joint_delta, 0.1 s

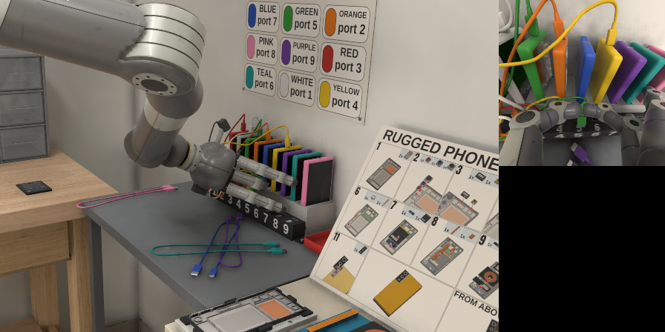R joints 56 99 56 101 25 -84 44, 748 -171 72, 79 -43 -43, -44 -90 9, 0, tips 0 -12 156, 30 108 169, 0 9 159, -30 95 176. Torso joints 917. Base. Camera -263 -810 473, 80 53 -29, 56 -83 4

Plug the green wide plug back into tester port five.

R480506505480519474490500t500506497i500492505m500489494r500499500
